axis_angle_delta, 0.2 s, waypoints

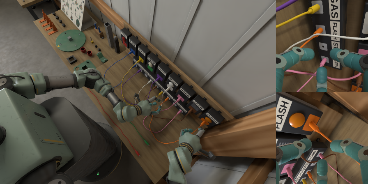R 580 -413 209, 77 -2 -63, -63 2 -77, 33, tips 0 -27 148, 20 12 146, -20 12 146. L 579 -166 105, 86 -21 -47, 51 37 77, 28, tips 0 22 146, 19 -11 146, -19 -11 146. Base. Camera 298 -285 894, 28 30 -91, 76 -65 2

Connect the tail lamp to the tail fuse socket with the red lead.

right position: -3.8 1.3 0.2; rotation: 0.22 0.88 -0.43 11.2; gripper: 3.2; thumb: 0.0 0.3 -0.1; index: 0.1 0.0 0.0; middle: 0.0 0.0 0.0
left position: -3.7 4.0 2.1; rotation: -0.10 0.99 0.05 10.7; gripper: 3.0; thumb: 0.0 0.1 0.0; index: 0.1 -0.1 0.0; middle: -0.1 -0.1 0.0
base: 0.0 0.0 0.0
